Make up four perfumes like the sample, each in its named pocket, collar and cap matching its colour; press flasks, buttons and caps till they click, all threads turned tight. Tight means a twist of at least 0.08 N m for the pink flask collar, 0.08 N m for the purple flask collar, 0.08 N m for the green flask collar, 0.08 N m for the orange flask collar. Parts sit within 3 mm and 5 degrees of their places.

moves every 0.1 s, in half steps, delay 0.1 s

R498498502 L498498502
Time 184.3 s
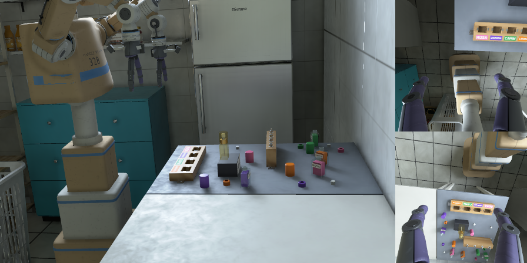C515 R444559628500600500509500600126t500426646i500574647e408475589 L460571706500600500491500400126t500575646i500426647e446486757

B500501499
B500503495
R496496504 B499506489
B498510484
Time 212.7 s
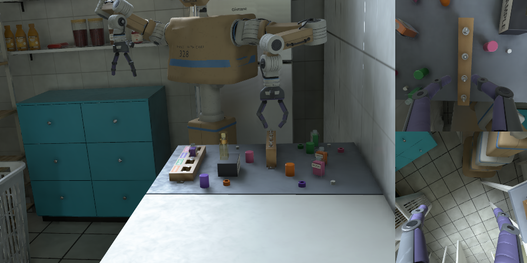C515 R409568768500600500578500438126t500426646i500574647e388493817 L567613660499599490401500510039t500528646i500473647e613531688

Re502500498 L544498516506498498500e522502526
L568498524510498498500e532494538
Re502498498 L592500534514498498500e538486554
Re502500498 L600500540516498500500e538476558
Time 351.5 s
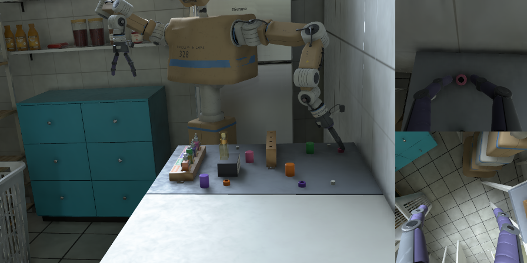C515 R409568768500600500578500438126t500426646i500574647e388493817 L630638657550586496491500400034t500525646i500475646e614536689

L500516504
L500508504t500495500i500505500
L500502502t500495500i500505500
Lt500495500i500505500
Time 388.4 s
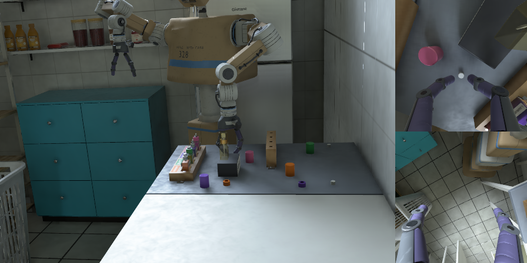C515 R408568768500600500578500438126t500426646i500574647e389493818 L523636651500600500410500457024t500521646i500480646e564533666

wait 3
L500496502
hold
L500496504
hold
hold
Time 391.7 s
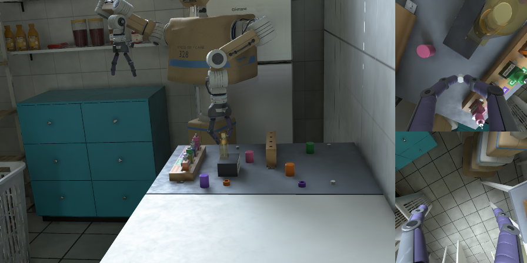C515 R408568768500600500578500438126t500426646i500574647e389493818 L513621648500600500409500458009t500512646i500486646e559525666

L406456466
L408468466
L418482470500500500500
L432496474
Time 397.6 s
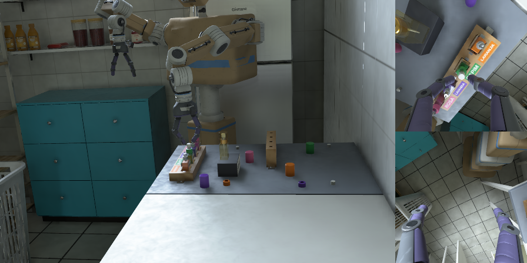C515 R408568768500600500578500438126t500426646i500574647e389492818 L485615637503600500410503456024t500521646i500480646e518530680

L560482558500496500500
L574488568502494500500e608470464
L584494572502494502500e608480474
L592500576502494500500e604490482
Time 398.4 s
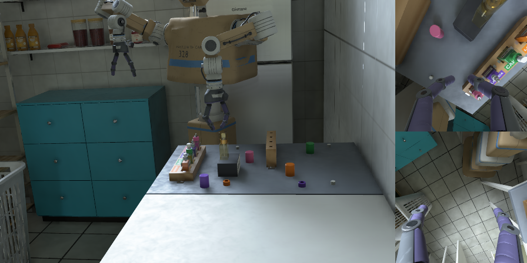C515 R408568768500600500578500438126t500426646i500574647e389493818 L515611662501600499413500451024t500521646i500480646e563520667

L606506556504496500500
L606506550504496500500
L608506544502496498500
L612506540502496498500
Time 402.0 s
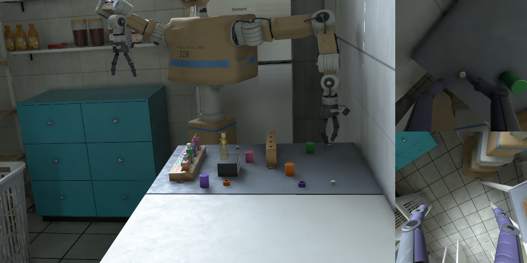C515 R409568768500600500578500438126t500426646i500574647e389493817 L624637674500600500423500436024t500521646i500480646e628525711

L498516502t500496500i500503500
L500512504t500495500i500504500
L500508502t500495500
L500504502t500495500i500504500
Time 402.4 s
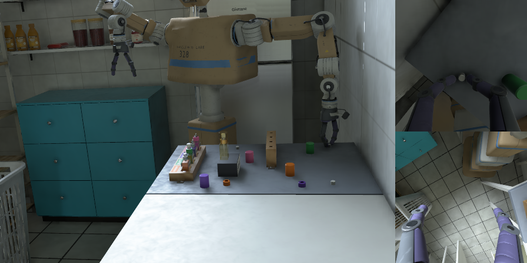C515 R409568768500600500578500438126t500426646i500574647e389493817 L624641674500600500423500436018t500517646i500483646e627527709

Lt500495500i500504500
Lt500495500i500504500
Lt500499500i500501500
Lt500497498i500505498
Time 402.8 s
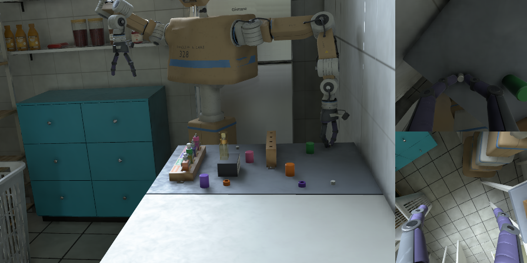C515 R409568768500600500578500438126t500426646i500574647e389493817 L624641674500600500423500436012t500513647i500485647e627527709

Lt500494497i500510496
hold
Lt500494498
hold
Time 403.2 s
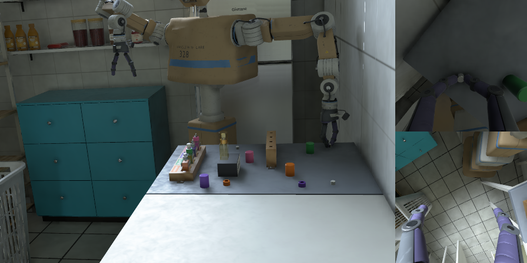C515 R409568768500600500578500438126t500426646i500574647e389493817 L624641674500600500423500436010t500512646i500486646e627527709

hold
L498496502
L494496502
L494496500
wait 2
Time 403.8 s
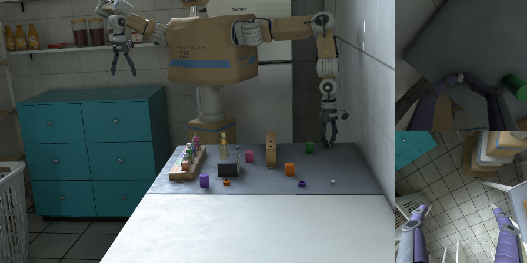C515 R409568768500600500578500438126t500426646i500574647e389493817 L623641674500600500423500436010t500512646i500486646e627527708

L496478502
L490458500
L472444494
L448440486
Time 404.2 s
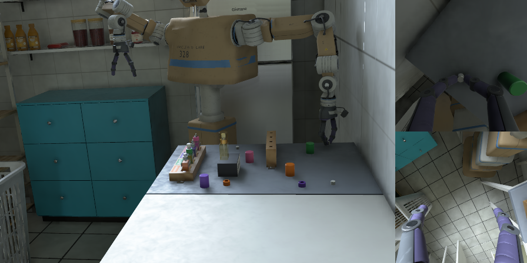C515 R409568768500600500578500438126t500426646i500574647e389493817 L622637674500600500423500436010t500512646i500486646e628526710

L426442480e498500494
L412450476e492510478
L402458476
L398464478
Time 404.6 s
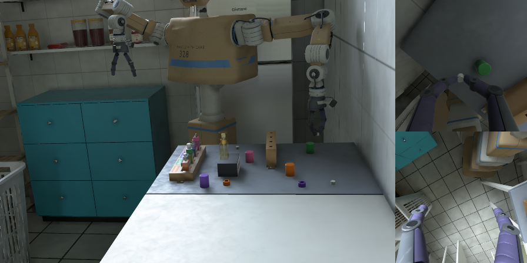C515 R409568768500600500578500438126t500426646i500574647e389493817 L608626669500600500423500436010t500512646i500486646e627525710

L396468482
L398472484
L394476486
L396478490
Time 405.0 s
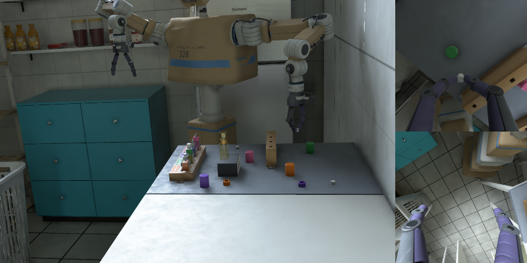C515 R409568768500600500578500438126t500426646i500574647e389493817 L587619665500600500423500436010t500512646i500486646e622528699

L396480492
L396482496
Re500500498 L394482498e424504432
L392484502e418486434
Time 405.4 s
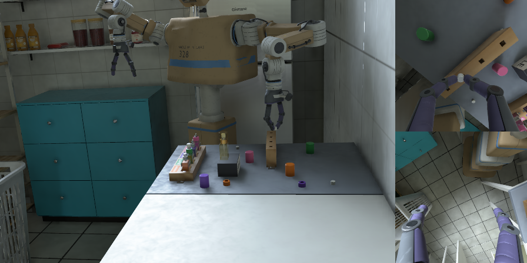C515 R409568768500600500578500438126t500426646i500574647e389493817 L565616663500600500423500436010t500512646i500486646e610533685

L394482502e412474440
L396486508e406472448
L394488510e396468456
L392488514e394458462
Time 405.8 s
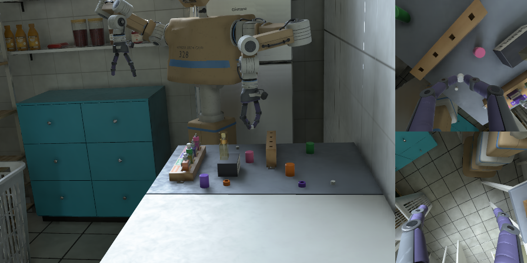C515 R408568768500600500578500438126t500426646i500574647e389493817 L543613663500600500423500436010t500512646i500486646e592529673

L394490518e388454474
L396492520e390464484
L398494522
L398492524
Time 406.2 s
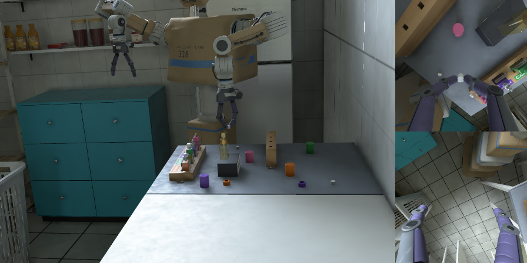C515 R408568768500600500578500438126t500426646i500574647e389493817 L520612666501600500423500436010t500512646i500486646e568520667

L400498526
L410500526
L424502524
L438506522
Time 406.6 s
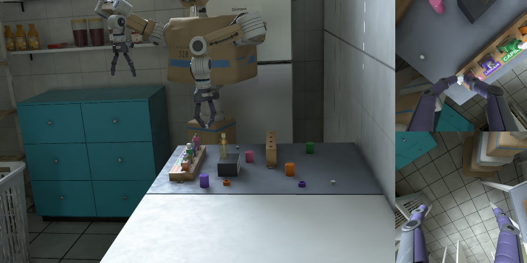C515 R408568768500600500578500438126t500426646i500574647e389492818 L499611671501600500423501436010t500512646i500486646e548520668

L462514514
L482520508
L496514502
hold
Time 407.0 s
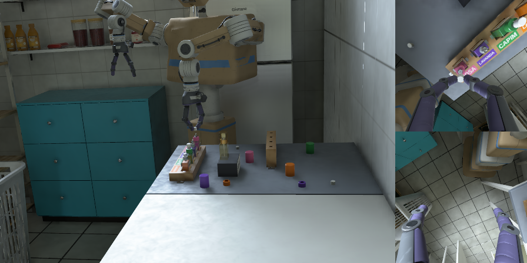C515 R408568768500600500578500438126t500426646i500574647e389492818 L490614674500600500423500436010t500512646i500486646e538522670

hold
hold
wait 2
L504496502
hold
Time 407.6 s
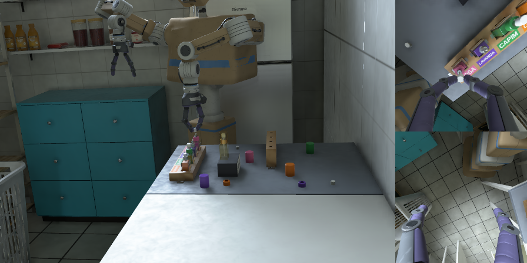C515 R408568768500600500578500438126t500426646i500574647e389492818 L489615674500600500423500436010t500512646i500486646e538523670

L504498500
hold
hold
L504502502
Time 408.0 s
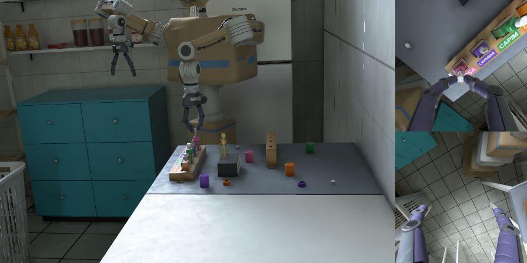C515 R408568768500600500578500438126t500426646i500574647e389492818 L490615674500600500423500436010t500512646i500486646e538523670

L504504502500500498500
L504504502
hold
hold
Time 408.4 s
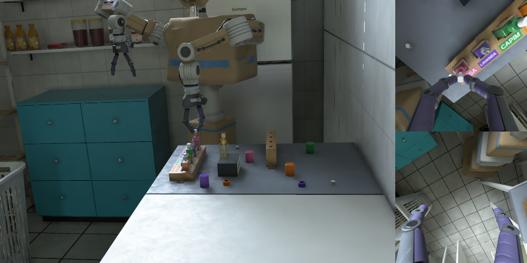C515 R408568768500600500578500438126t500426646i500574647e389492818 L490617674501600500423501436010t500512646i500486646e538524670

hold
L502500502t500490496i500515494
L502504502t500486493i500521490
L502506502
L502506502t500486494i500521490
L502508502
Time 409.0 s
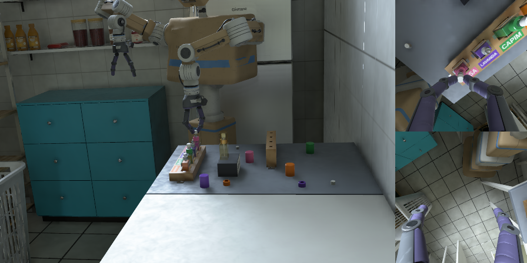C515 R408568768500600500578500438126t500426646i500574647e389492818 L490618674501600500423501436008t500511645i500487646e538524670

L502510500
L502512500
L502514500
hold
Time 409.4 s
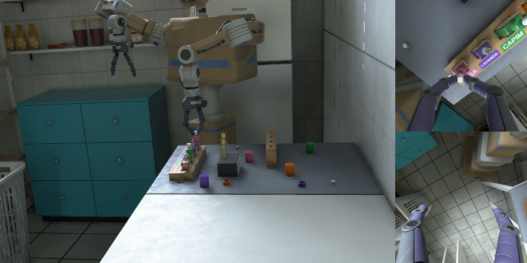C515 R408568768500600500578500438126t500426646i500574647e389492818 L490619674501600500423501436008t500511645i500487646e537525670

hold
L504500502
L504496502
L502492500
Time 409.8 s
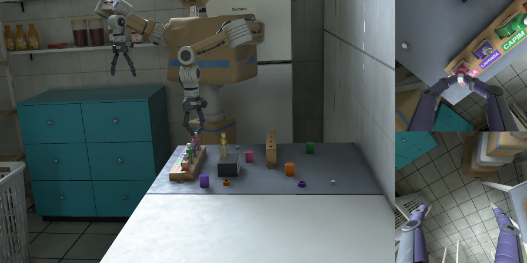C515 R408568768500600500578500438126t500426646i500574647e389493817 L490620674501600500423501436008t500511645i500487646e537526670

L502490500
hold
hold
L502494502
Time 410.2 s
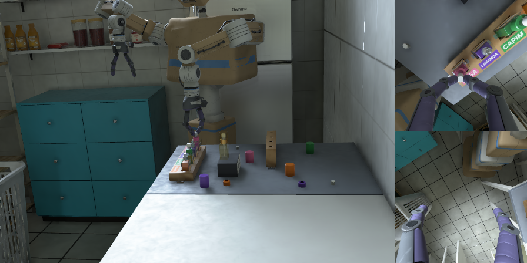C515 R408568768500600500578500438126t500426646i500574647e389492818 L490619674501600500423501436008t500512646i500487646e537525670

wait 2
L502496502t500493497i500511496
L502498502t500500499i500501500
Lt500502500i500498500
Lt500504500i500496500
Lt500507500i500494500
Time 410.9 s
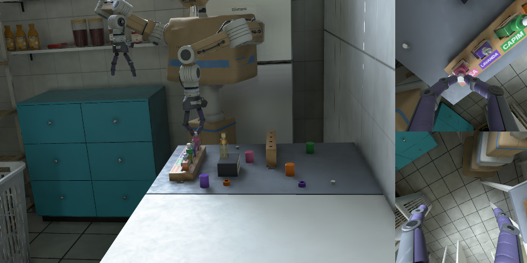C515 R408568768500600500578500438126t500426646i500574647e389492818 L490619674501600500423501436012t500514646i500485646e538525670

Lt500507500i500494500
Lt500504500i500497500
L504494502t500506500i500495500
L508478500500496502500t500509500i500492500
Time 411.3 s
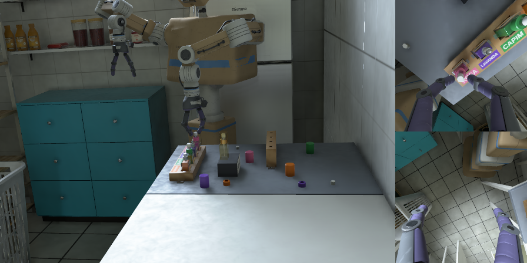C515 R408568768500600500578500438126t500426646i500574647e389492818 L490619674501600500423501436025t500521646i500480646e537525670

L516464494500492502500
L544468478500484500500
L570480464500478500500t500501500
L588494456502476500500e578494488
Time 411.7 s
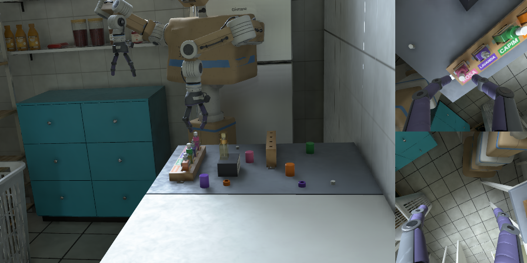C515 R408568768500600500578499438126t500426646i500574647e389492818 L494614672500600500427500431040t500529646i500473646e543522668

L594502452502476500500
L594508452500476500500
L592512452498476500500
L590516454500478498500
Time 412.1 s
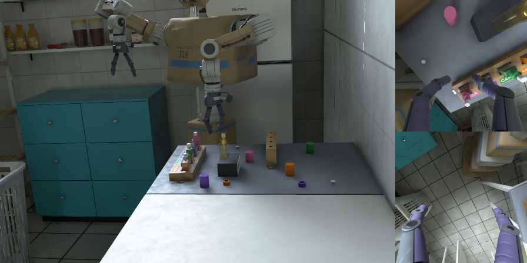C515 R408568768500600500578500438126t500426646i500574647e389493818 L513614661499600501441500420041t500529646i500472646e562522666

L592520454500478498500
L584524458498478500500
L574528462498478500500
L558532470498482500500
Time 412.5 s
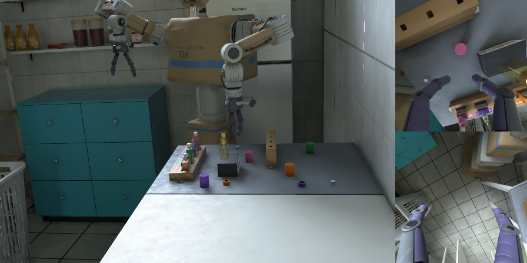C515 R408568768500600500578500438126t500426646i500574647e389493818 L531619651499600501455500411041t500529646i500472646e577526668

L542534480498484500500
L524532490e502510500
L510526498500494500500
L500512502
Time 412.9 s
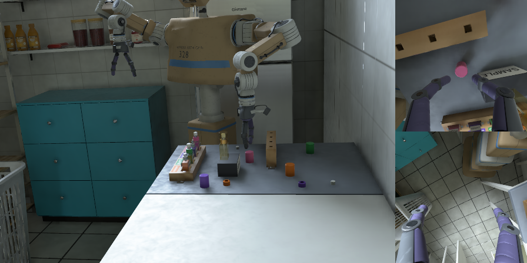C515 R409568768500600500578500438126t500426646i500574647e389493818 L541627646499600500465500406041t500529646i500472646e582529669

hold
hold
hold
L500498502
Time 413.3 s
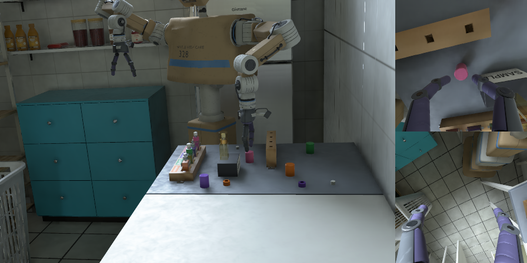C515 R409568768500600500578500438126t500426646i500574647e389492817 L541628646499600500466500406041t500529646i500472646e581530669

hold
L500500502
L500506504498500498500
L500512504
L500516502
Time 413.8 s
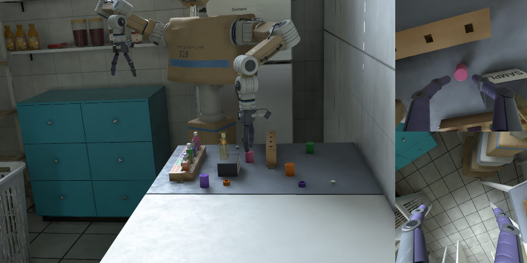C515 R409568768500600500578500438126t500426646i500574647e389492817 L541630646500600500466500406041t500529646i500472646e581530669

L500518502500500500500
L502522502
L500520502t500495500i500504500
L500514502
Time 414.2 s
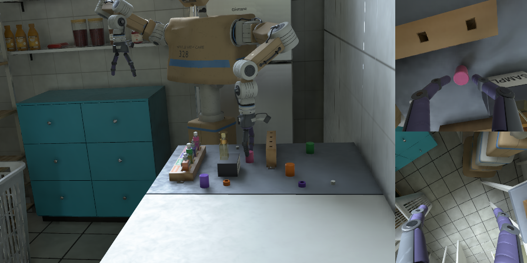C515 R409568768500600500578500438126t500426646i500574647e389492817 L541634646500600500466500406041t500529646i500472646e579533668

L500504502t500495500i500504500
Lt500495500i500504500
Lt500495500i500504500
Lt500495500i500504500
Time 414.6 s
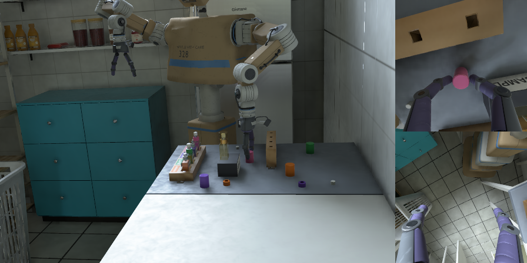C515 R409568768500600500578500438126t500426646i500574647e389492818 L541636646500600500466500406031t500523646i500476646e578534668

L500498502t500497499i500504499
Lt500492497i500513496
Lt500487495i500522492
Lt500486494i500523491
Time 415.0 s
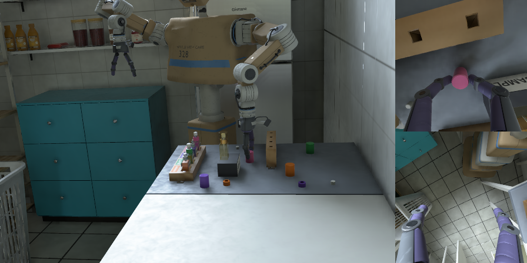C515 R408568768500600500578500438126t500426646i500574647e389492818 L541636646500600500466500406027t500521646i500477646e578534668

Lt500485494
hold
L500496504i500522492
hold
hold
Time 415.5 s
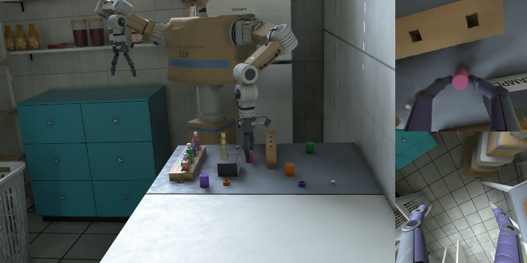C515 R409568768500600500578500438126t500426646i500574647e389492817 L541637646500600500466500406025t500520645i500478646e578534668

hold
L498478504
L496458506
L486436510
